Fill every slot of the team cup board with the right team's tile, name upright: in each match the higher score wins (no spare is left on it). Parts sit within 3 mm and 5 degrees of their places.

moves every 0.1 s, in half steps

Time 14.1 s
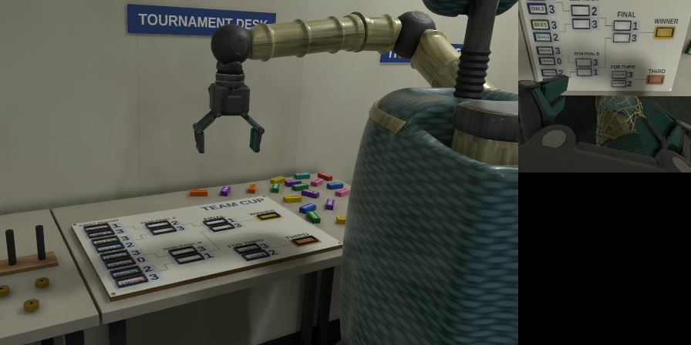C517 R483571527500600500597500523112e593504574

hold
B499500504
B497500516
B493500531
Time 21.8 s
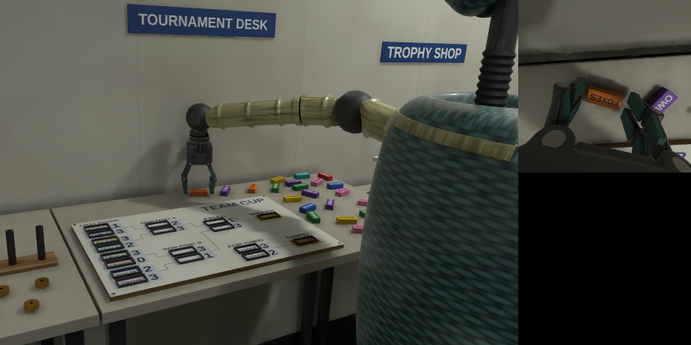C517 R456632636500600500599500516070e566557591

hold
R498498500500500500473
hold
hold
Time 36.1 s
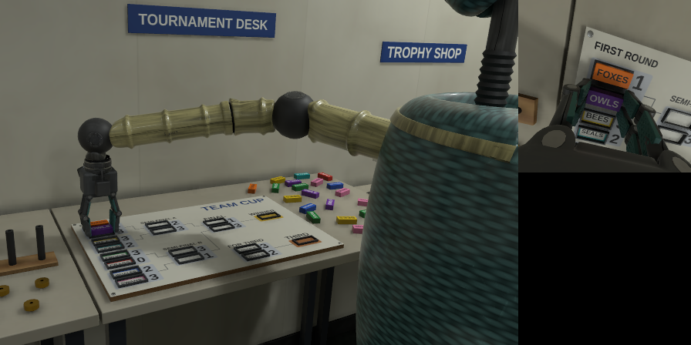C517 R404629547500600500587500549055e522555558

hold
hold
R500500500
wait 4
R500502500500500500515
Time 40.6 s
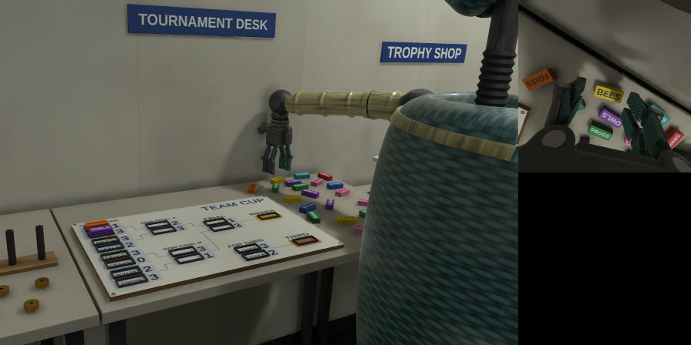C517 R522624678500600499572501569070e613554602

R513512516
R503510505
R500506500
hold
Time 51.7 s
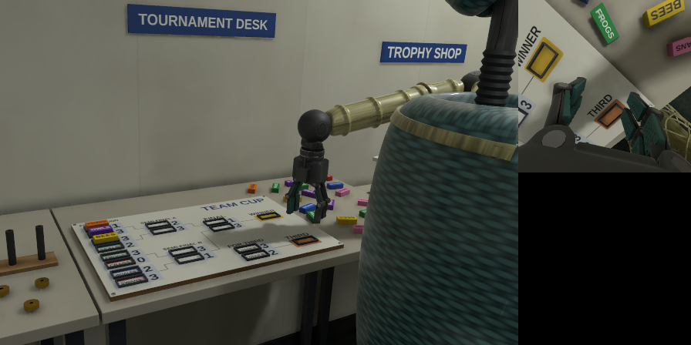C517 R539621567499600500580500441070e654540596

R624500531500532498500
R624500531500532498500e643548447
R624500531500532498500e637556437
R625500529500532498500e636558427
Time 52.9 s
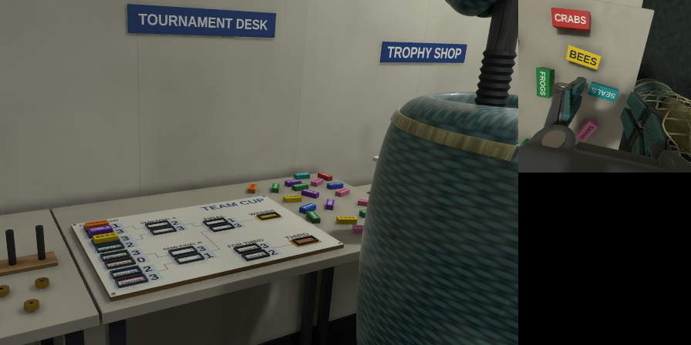C517 R603625582500600500536500407070e720572555

hold
R500502500
hold
hold
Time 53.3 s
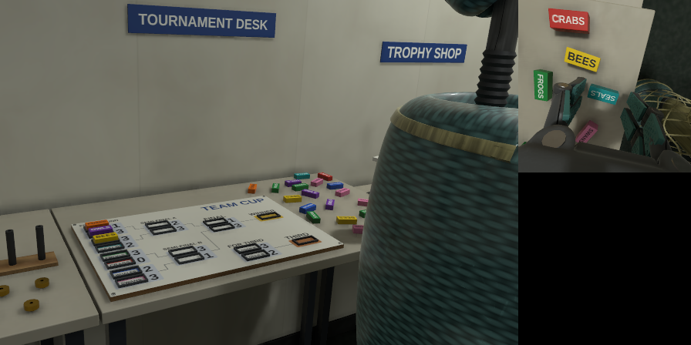C517 R604626582500600500536500407070e720572555

hold
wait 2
R498498500
R496498499
hold
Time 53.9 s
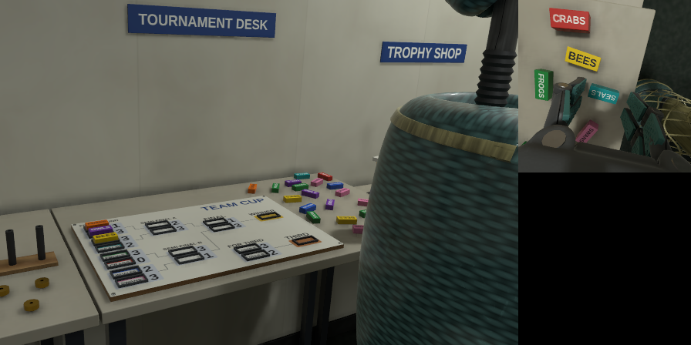C517 R603626583500600500536500407070e720572555

hold
hold
R496512499
R494524500
R496526501
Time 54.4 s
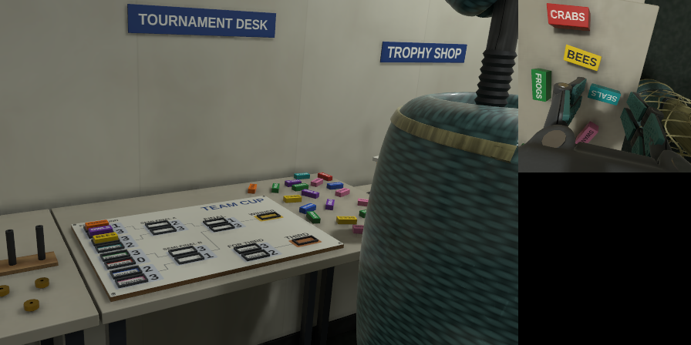C517 R603629583500600500536500407070e720571556

R496522499
R499514498
R499508498
R499504498
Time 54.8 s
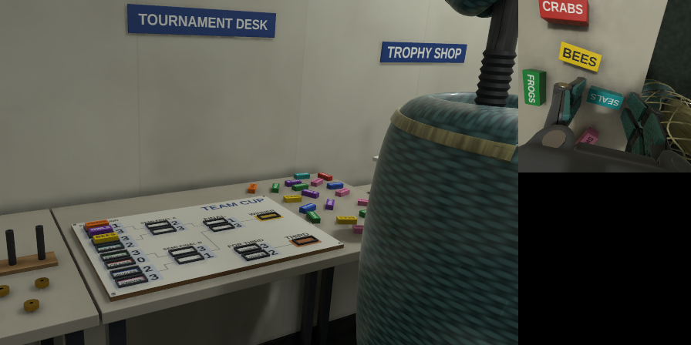C517 R602632583500600500536500407070e719571556

hold
R500500500
R500500500500500500474
hold
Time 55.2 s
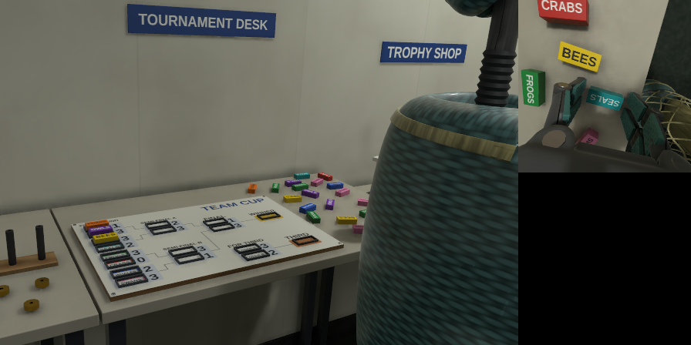C517 R602633583500600500536500407066e719571556

hold
hold
hold
hold
R498488500
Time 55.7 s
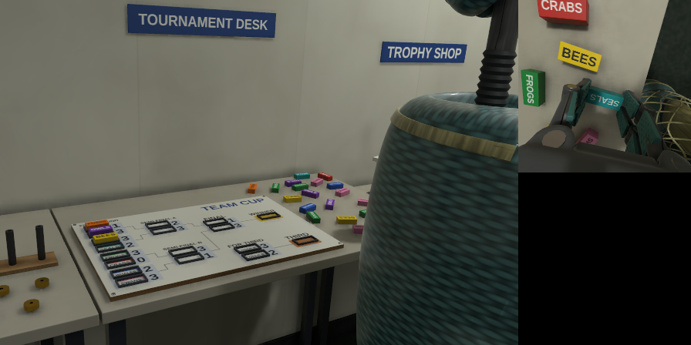C517 R602633583500600500536500407055e719571556

R498474500
R495458497500502500500
R485450494500504500500
R460450488500508500500
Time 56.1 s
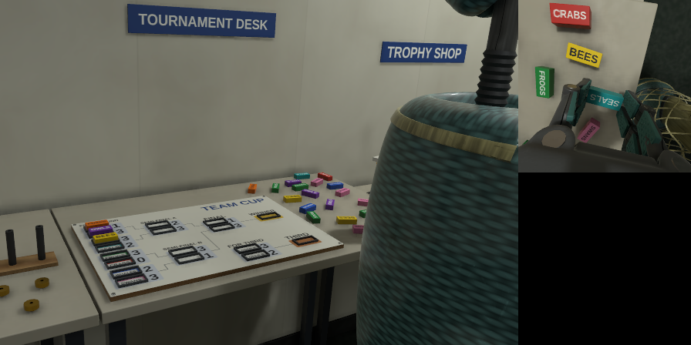C517 R601625582499600500534500406055e718570557

R433458479500514498500
R406472472500520498500
R387486466500524500500
R377496463500526502500
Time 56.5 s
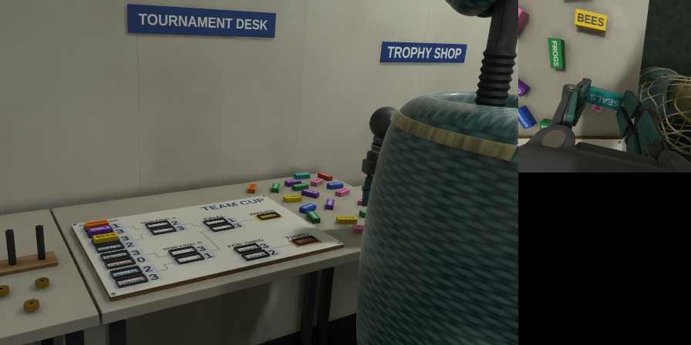C517 R585619578501600501523500403055e701557574

R375500463499526504500e371438579
R374500460499526504500e367446572
R374500460500528502500e360446564
R373500462500528502500e357448553
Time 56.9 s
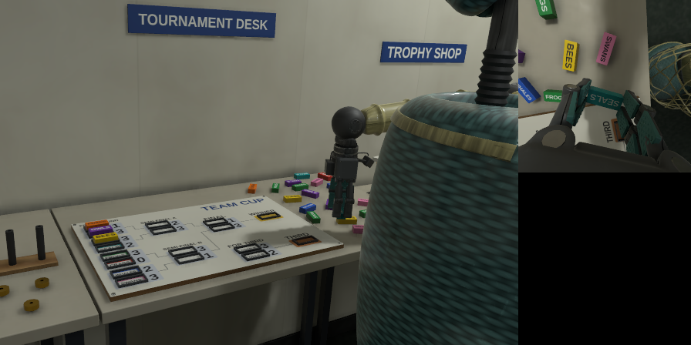C517 R559618570501600500503500400055e671543590

R374500460500526502500e356456542
R372500460500526502500e352462533
R373500462500528502500e354468524
R373500462500528502500e358478516
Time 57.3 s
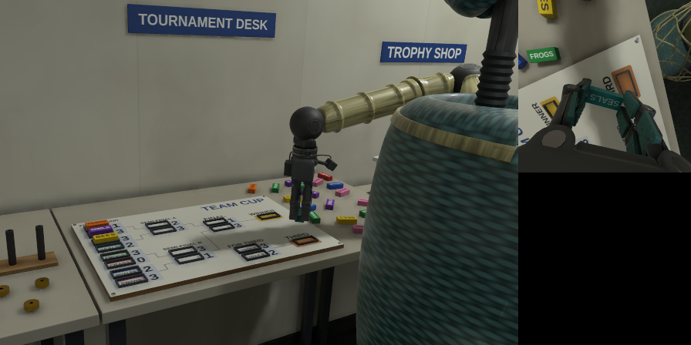C517 R528618561501600500480501402055e638534597

R373498462499526504500
R373500462500526502500
R373500462500528502500
R373500464500528502500
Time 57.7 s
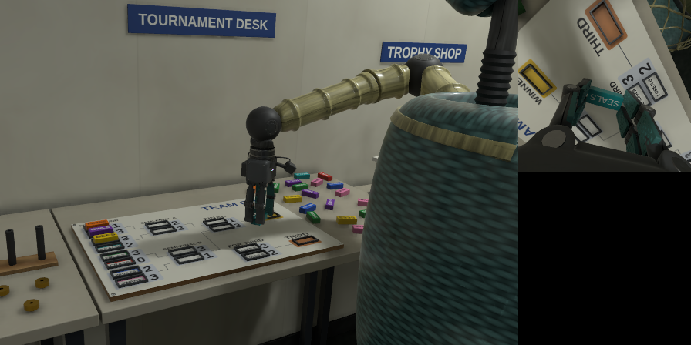C517 R501618553501600500461500408055e607530597

R373500464500528502500e372496476
R373500464501528502500e377506474
R373500462501526502500e379504466
R373500462501526502500e383500458
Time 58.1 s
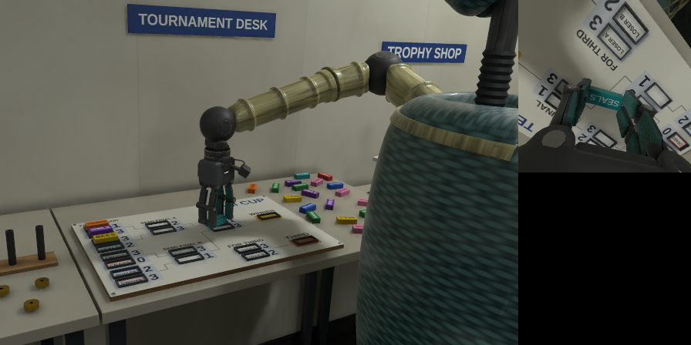C517 R473618545501600500443501418055e579530591

R375500465500528502500e386504453
R373500464500528502500e389512450
R373500464501528504500
R373502464501526504500
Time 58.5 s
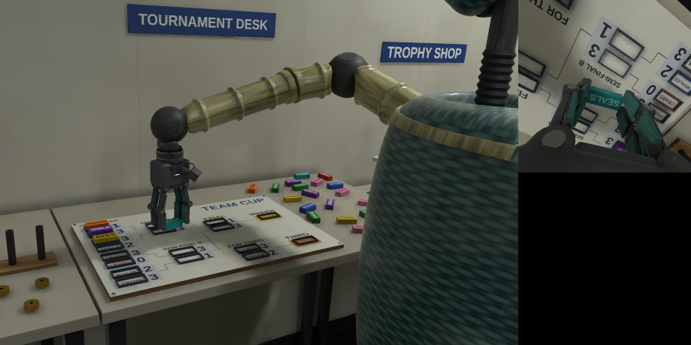C517 R446618537501600500427501432055e554531579

R377506465501526502500
R386510470501526502500
R400512473501522502500
R426514482500516502500
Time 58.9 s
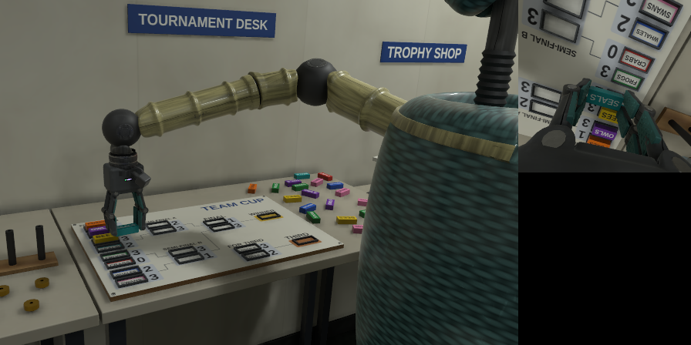C517 R421620529501600500416501446055e532536564

R451516490501510502500
R476512498
R491510502500502502500
R500506502
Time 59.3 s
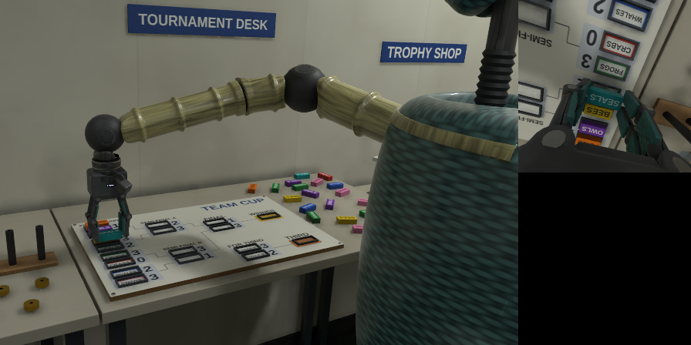C517 R415623528500600500413500450055e527539560

hold
hold
R500500500
hold
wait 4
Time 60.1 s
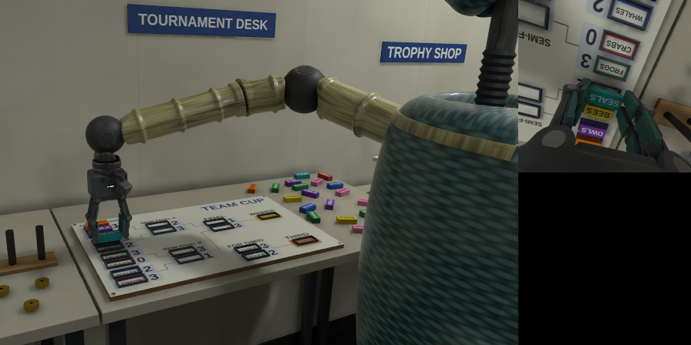C517 R415623528500600500413500450055e527539560

R502500499
hold
hold
hold
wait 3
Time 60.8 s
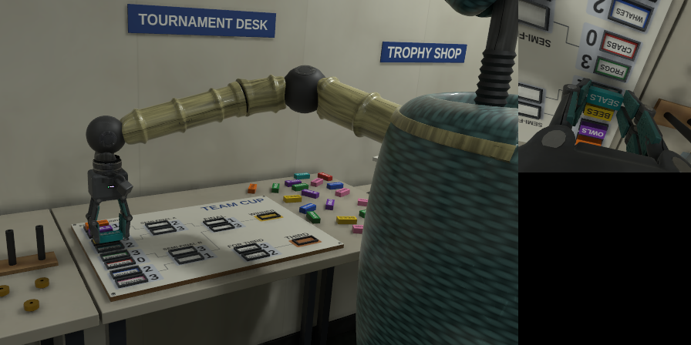C517 R415623528500600500413500450055e527539560

R500510502
R497522503
R497526503
R500520502
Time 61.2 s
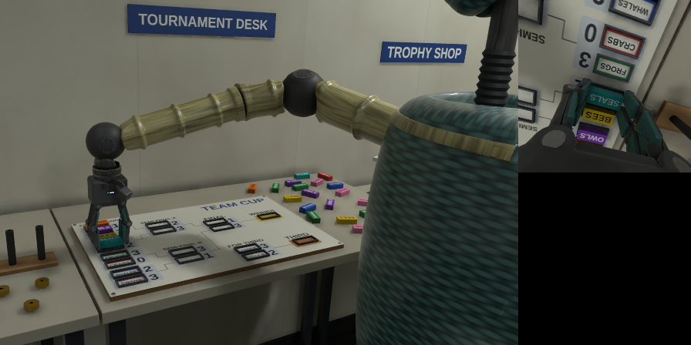C517 R415628528500600500413500450055e527542560

R500514498
R500510500
R500506500
hold
hold
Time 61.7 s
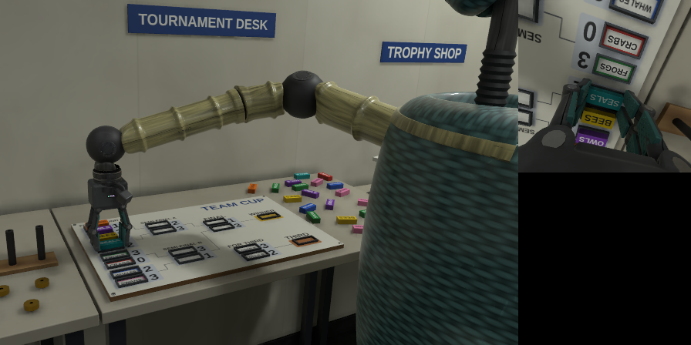C517 R415629528500600500413500450055e526542560

R500502500500500500510
R500502500500500500507
hold
hold
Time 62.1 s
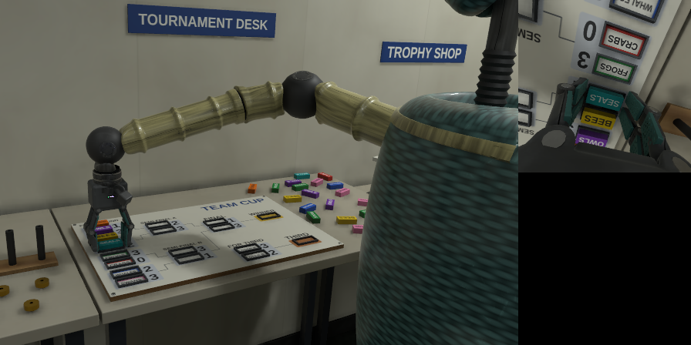C517 R415630528500600500413500450065e526543560

hold
hold
hold
hold
R500490498
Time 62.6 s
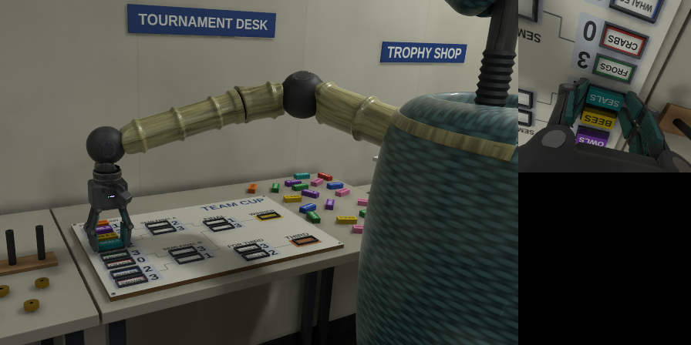C517 R415630528500600500413500450062e526543560

R500478500
R502466500
R509462504500498500500
R526468513500492500500
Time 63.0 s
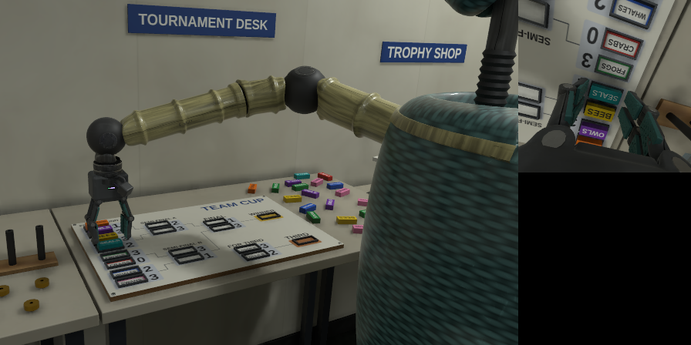C517 R415625528500600500413500450062e528539561

R546478524500486500500
R573488539500480500500
R593496548500474500500
R606498555500470500500
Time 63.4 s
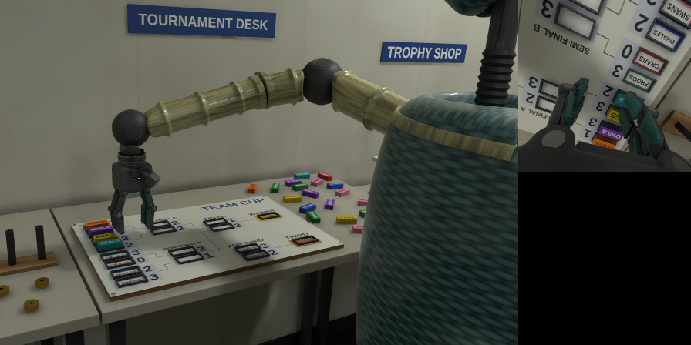C517 R430621536499600500422500438062e541535572

R611500559500468498500e604496571
R615500559499466498500
R616500558499466498500
R616498558500468498500
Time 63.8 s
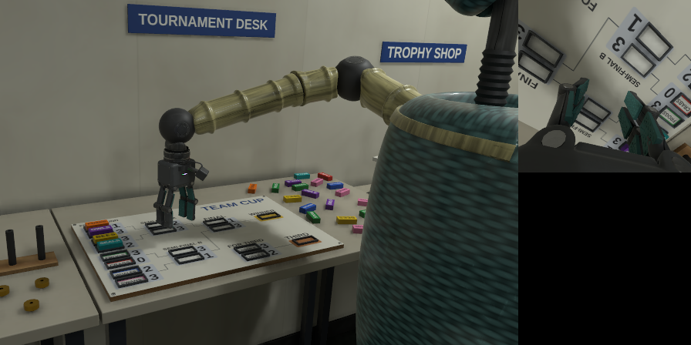C517 R451621547499600500437500422062e565533586

R613500559500468498500
R613502559499466498500
R615502559499466498500e619508536
R615500559500468498500e622510530
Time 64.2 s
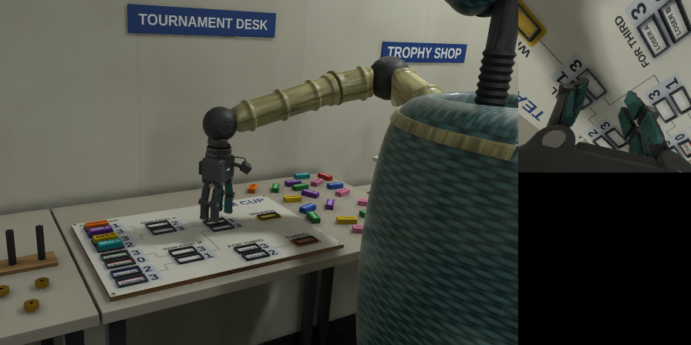C517 R479621561499600500461500408062e590533595

R615498559500468498500e624512525
R613498559500466498500e625514519
R615500559500466498500
R615502559500468498500
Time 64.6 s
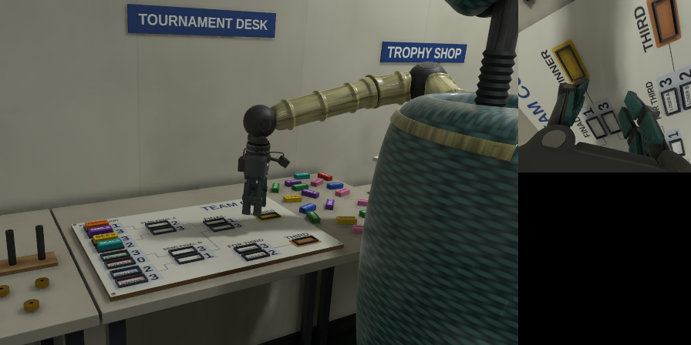C517 R504620573499600500485500401062e618536599

R615502559500468498500
R613502559500468498500
R611504559500468498500e625526486
R604510555500470498500e612532482
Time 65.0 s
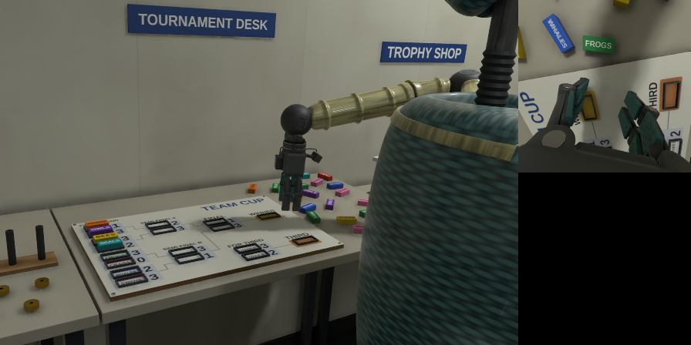C517 R529621586499600500509500400062e646540597

R591514547500474498500e596528480
R566514535500480498500e568520484
R542514521500486498500
R520512511
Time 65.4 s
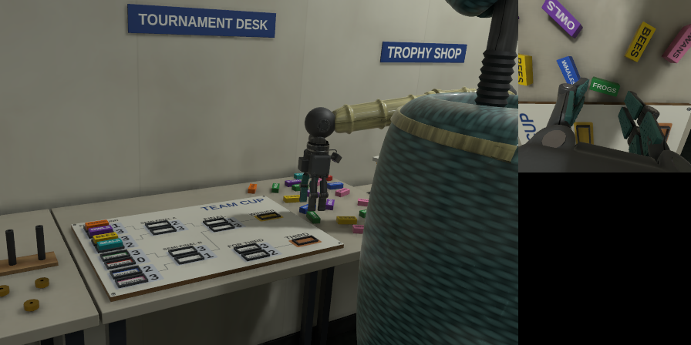C517 R543624593499600500523500403062e662545594

R507510504
R500506500
hold
R498500500
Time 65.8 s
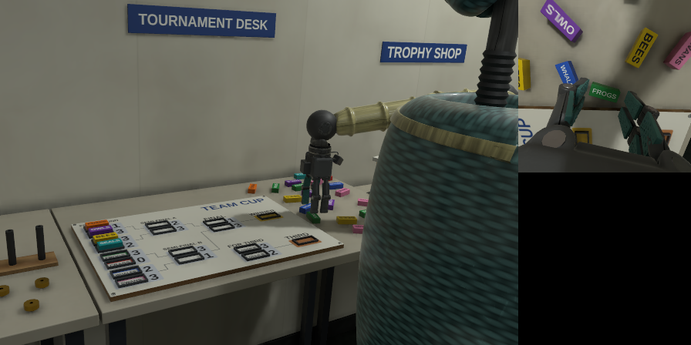C517 R545626594500600500525500403062e663546594

hold
hold
hold
hold
hold
hold
R498500500
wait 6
R501512496
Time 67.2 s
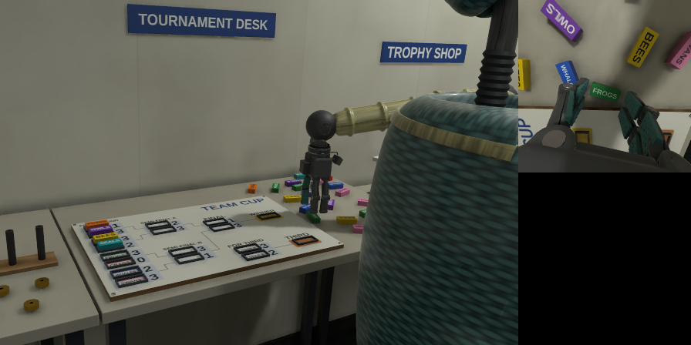C517 R545626594500600500525500403062e662546594

R503524497
R500528498500502500500
R500524498
R500516498
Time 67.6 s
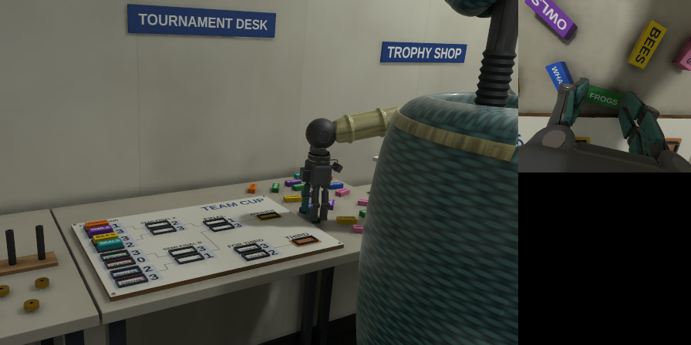C517 R545632594500600500524500403062e662547594

R500510500
hold
hold
R499498498500500500482
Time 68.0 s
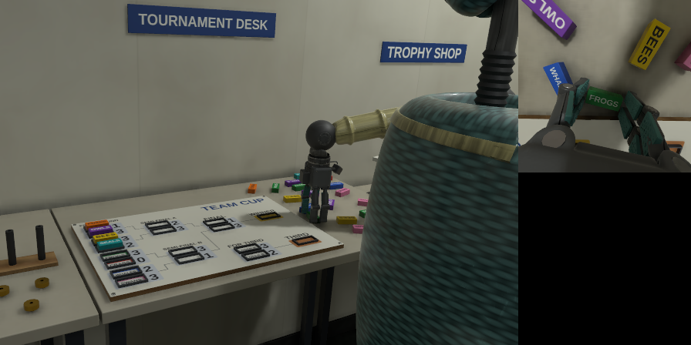C517 R545633594500600500524500403062e662548594

hold
hold
R500500500
hold
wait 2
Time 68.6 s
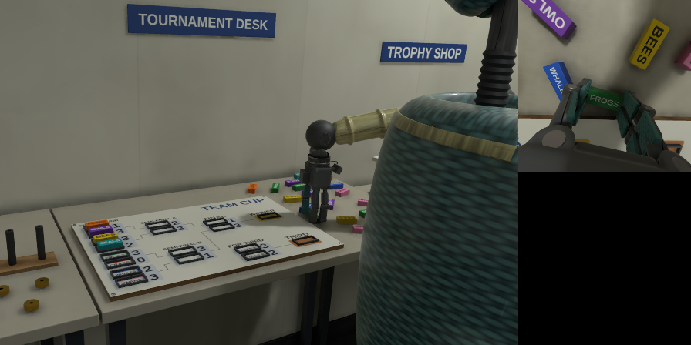C517 R545633594500600500524500403055e662548594

R500488498
R499474498
R495460497500498500500
R486450490500494500500
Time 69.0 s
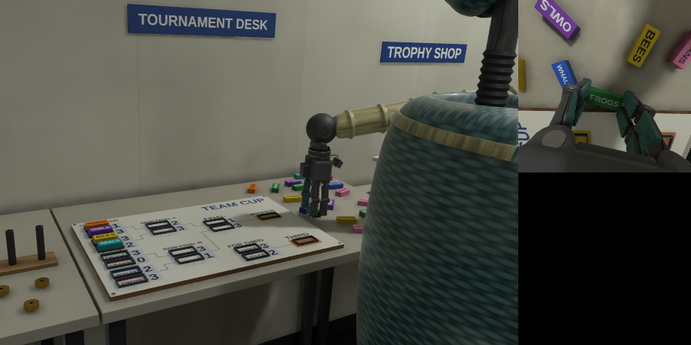C517 R545626593500600500525500403055e662546594

R466450477500486500500e474482506
R445454466500476498500e445478513
R421472452500466498500e417474519
R403486441500460500500e398474520
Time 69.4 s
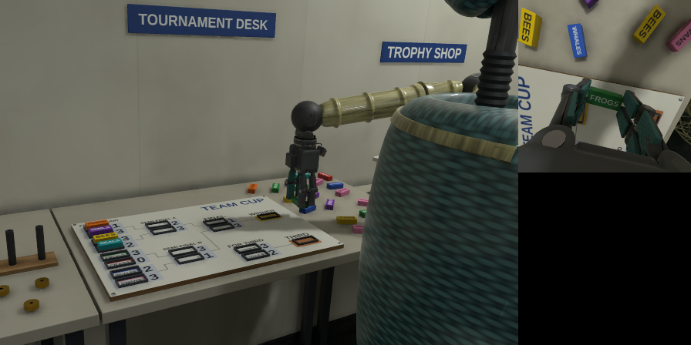C517 R531618585500600500544500410055e651541596

R397496435500458500500e384482519
R393498434500456502500
R393502434500454502500
R395502433500454502500
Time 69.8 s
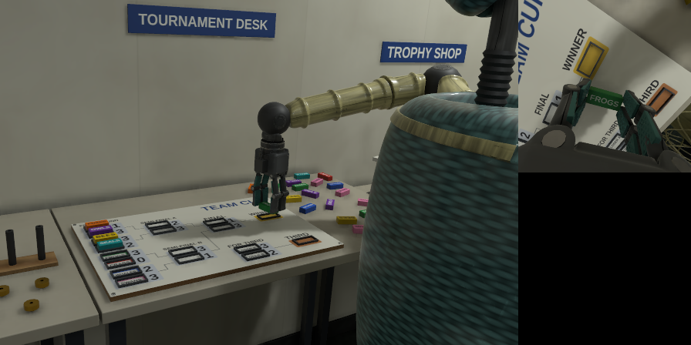C517 R508618571501600500571500430055e625537599

R393498432500454502500e379498497
R395498435500456500500e379500490
R395502435500456500500e380502485
R393500434500454502500e384504479
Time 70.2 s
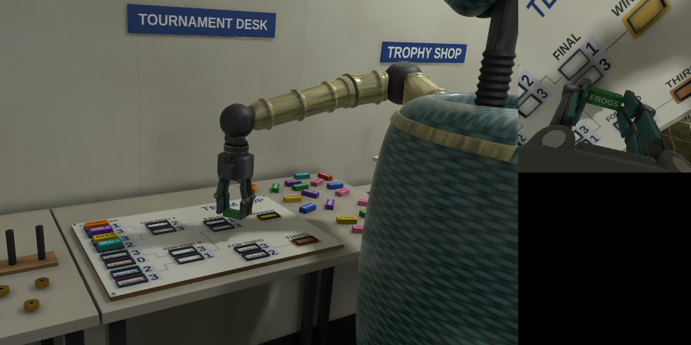C517 R485618557501600500591499458055e598536597

R393500432500454502500e383504473
R395500435500456502500e385506467
R395500435500456502500e389512464
R395500435500454502500e391514458
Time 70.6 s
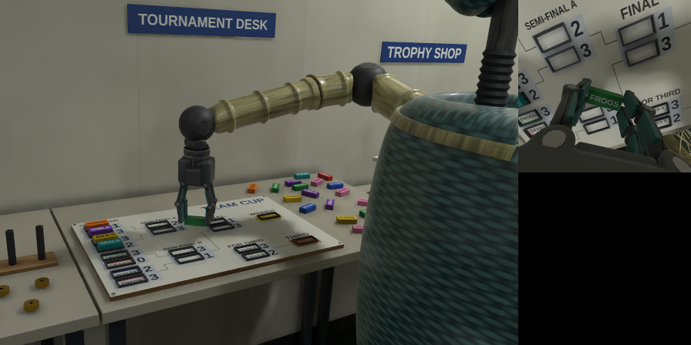C517 R464618544501600500599499487055e572538590

R395500435501454502500e394514453
R395500435501456502500
R395502435500456502500
R394504437500456502500
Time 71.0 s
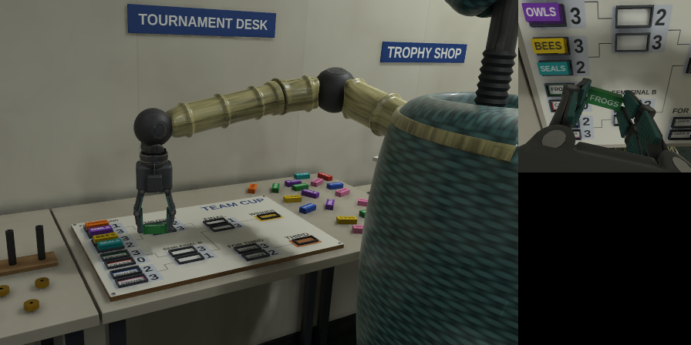C517 R439619528501600499597499525055e549541579

R403508443501458502500
R416512448501464502500
R439514464501474502500
R460514480501484502500
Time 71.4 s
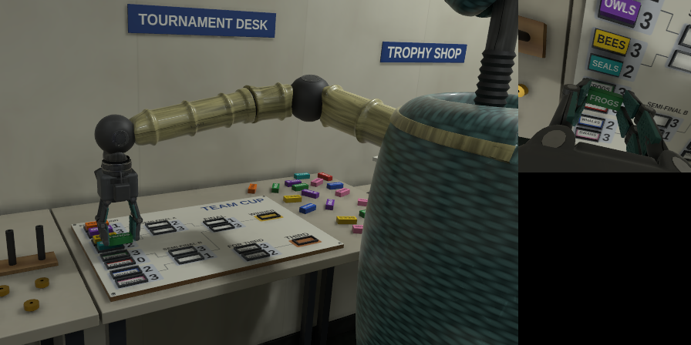C517 R422621518501600500588499547055e531545566

R482512491500492502500
R494510499
R500506502
hold
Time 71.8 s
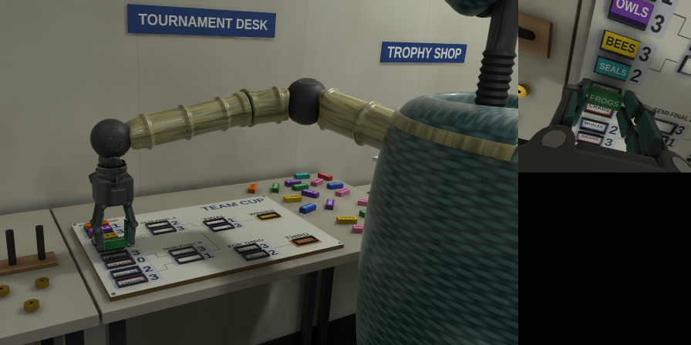C517 R421623518500600500587500549055e529547564

hold
R500500500
hold
hold
hold
hold
R502500500
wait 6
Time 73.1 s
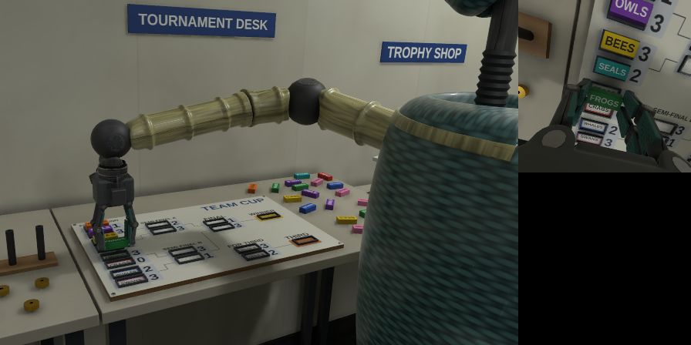C517 R421623518500600500587500549055e530547564

R500510498
R501522496
R501524496
R500520498
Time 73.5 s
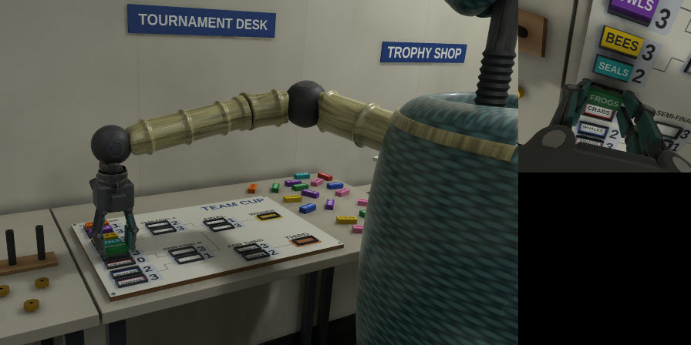C517 R421627517500600500587500549055e529549564

R500514500
R500510500
hold
hold
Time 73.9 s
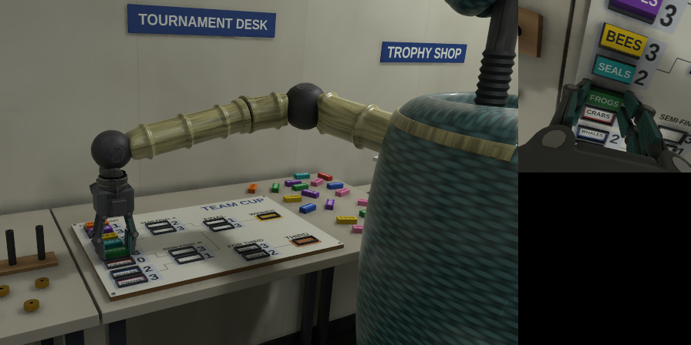C517 R421629517500600500587500549055e529550564

hold
R500502498
R500502498500500500515
hold
hold
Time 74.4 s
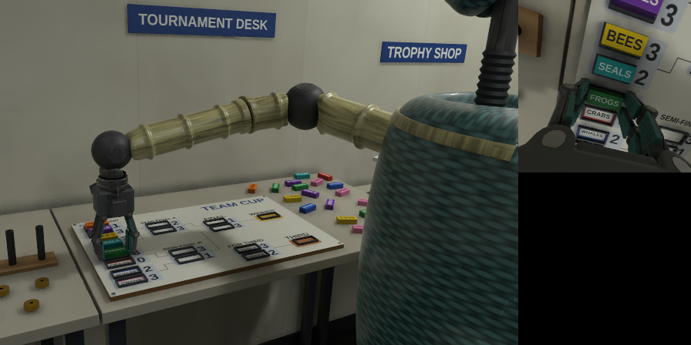C517 R421630517500600500587500549068e529550564

hold
hold
hold
R500490500
R501480502
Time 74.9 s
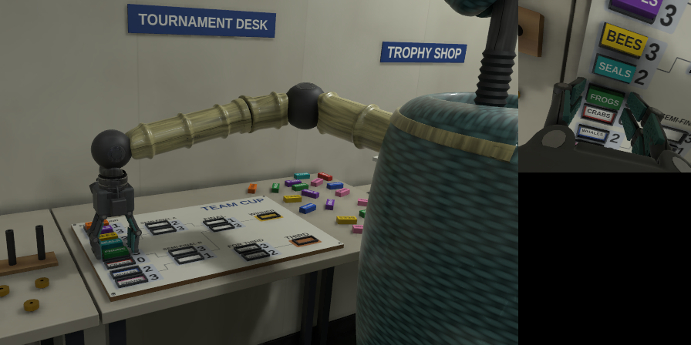C517 R421629517500600500587500549070e529550564

R503468503
R507464506500502500500
R517468521500506500500
R531478541500510500500
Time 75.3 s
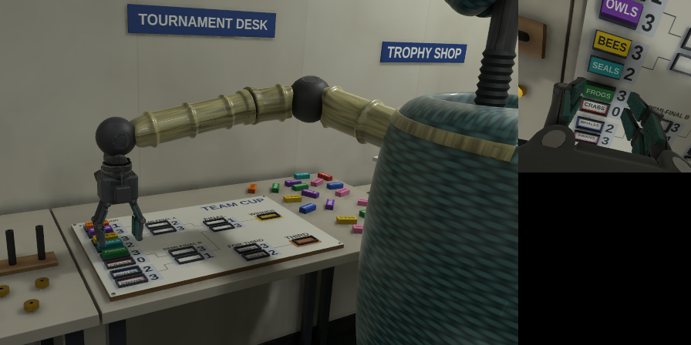C517 R424622521500600500588500547070e532546566

R550488564500514500500
R566496582500518500500
R577498595500522500500e587498565
R581500598498522500500
